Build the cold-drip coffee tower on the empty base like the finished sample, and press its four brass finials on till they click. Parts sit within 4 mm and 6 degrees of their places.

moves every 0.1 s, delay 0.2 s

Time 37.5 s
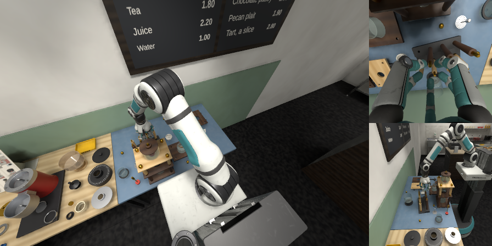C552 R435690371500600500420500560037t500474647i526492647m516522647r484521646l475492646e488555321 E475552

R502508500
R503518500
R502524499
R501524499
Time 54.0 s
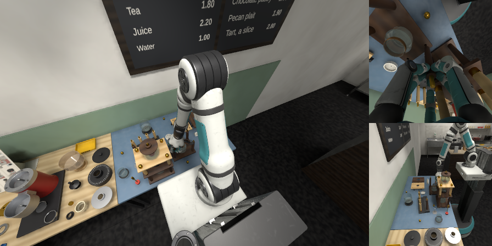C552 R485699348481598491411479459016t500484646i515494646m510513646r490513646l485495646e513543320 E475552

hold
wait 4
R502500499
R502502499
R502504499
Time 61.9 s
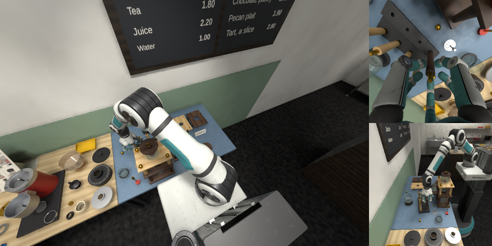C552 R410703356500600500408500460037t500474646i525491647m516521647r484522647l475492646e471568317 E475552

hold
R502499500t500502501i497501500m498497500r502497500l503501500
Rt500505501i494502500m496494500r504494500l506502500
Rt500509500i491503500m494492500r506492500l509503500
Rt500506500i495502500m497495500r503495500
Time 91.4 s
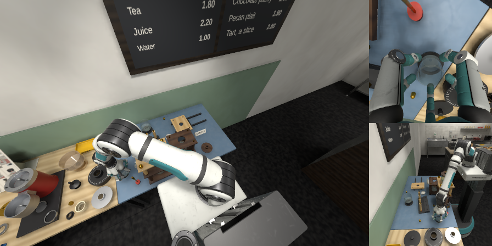C552 R392726317500600500401500511072t500456647i542486647m526535646r474535646l459487646e455584300 E475552

Rt500507500i493502500m496495501r504495501l506502501
Rt500510500i490503500m494492500r506492500l509503500
Rt500505500i495502500m497495500r503495500l506502500
Rt500505500i495502500m496495500r503495500l506502500
Rt500503499i496502499m497496499r503496499l504501499
Rt500509497i487504495m492489495r508489495l512504495
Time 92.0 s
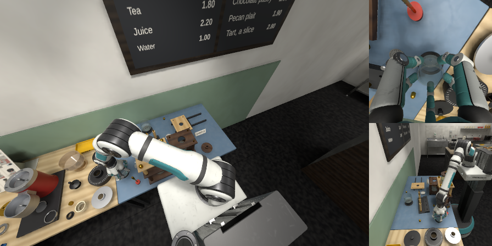C552 R392726317500600500401500511056t500465647i534489647m521529647r479530647l466489647e455584300 E475552

Rt500515493i479507490m488483490r512483490l520506490
R502494500t500516493i478507489m487481489r513482490l521507490
R502486501i479507490m487482490
R504476506
R507466513500501500500
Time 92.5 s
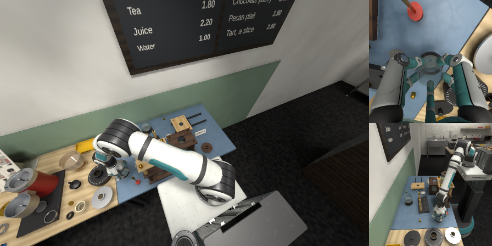C552 R392725317500600500401500511051t500467646i532489646m520527646r480527646l468490646e455583300 E475552

R509458520
R511455524
R512455527500501500500
R513455528
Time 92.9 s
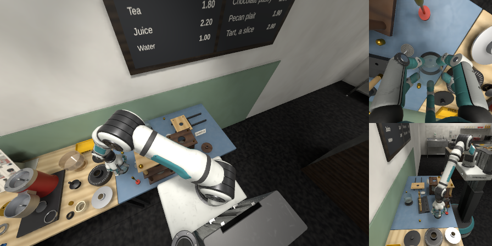C552 R394712323500600500401500511051t500467646i532489646m520527646r480527646l468490646e461574302 E475552

R515456529500501499500
R517457529
R520459529500501500500
R525462530
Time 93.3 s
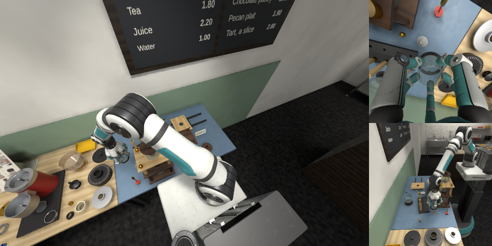C552 R399693335500600500401500513051t500467646i532489646m520527646r480527646l468490646e470562305 E475552

R530466530500501500500
R533469529
R537473528501501499500
R541477528501502499500
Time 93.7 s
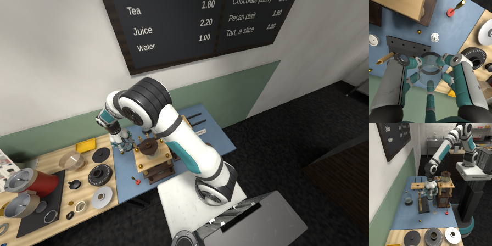C552 R409677348499600500401499514051t500467646i532489646m520527646r480527646l468490646e481553308 E475552

R543480527
R545483525500501500500
R547487523500501500500
R549490521
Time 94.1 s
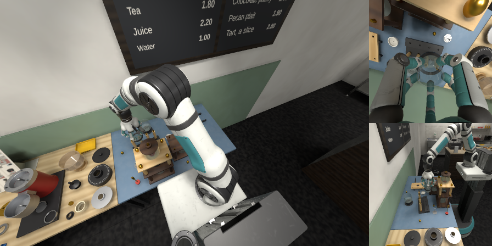C552 R426667361500600500401500516051t500467646i532489646m520527646r480527646l468490646e493546309 E475552

R551492517500501499500
R552495513500502499500
R552499509
R553503504
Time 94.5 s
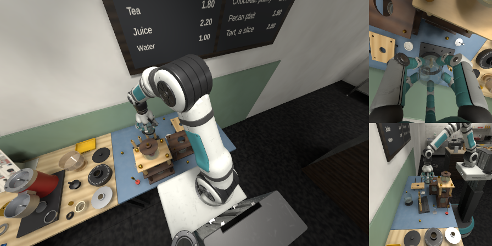C552 R447663370500600500401500517051t500467646i532489646m520527646r480527646l468490646e504541309 E475552

R552507499500501500500
R551510494
R550513491
R550516489501501499500
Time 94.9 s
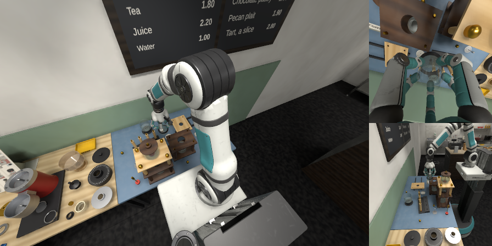C552 R469664372499600500402499519051t500467646i532489646m520527646r480527646l468490646e514537307 E475552

R546518490
R538520491l520505491
R526520494
R514518497
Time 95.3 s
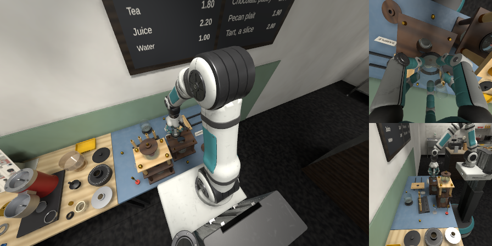C552 R489671369500600500402500520051t500467646i532489646m520527646r480527646l468490646e520535305 E475552

R505512499
R502505499500501500500
R501500499
hold
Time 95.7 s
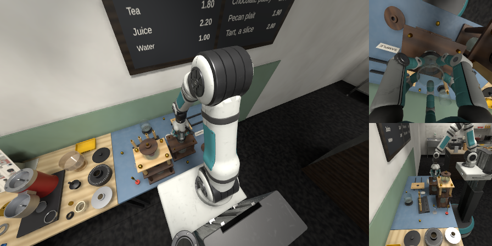C552 R497679367500600500402500520051t500467646i532489646m520527646r480527646l468490646e520536308 E475552

hold
R501500500
R501502500
R502504500
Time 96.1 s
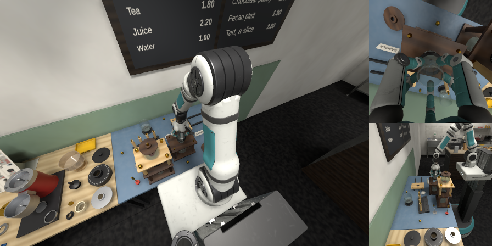C552 R497680367500600500402500521051t500467646i532489646m520527646r480527646l468490646e520536309 E475552

R502505500
R501505499
R501504499
R501504499
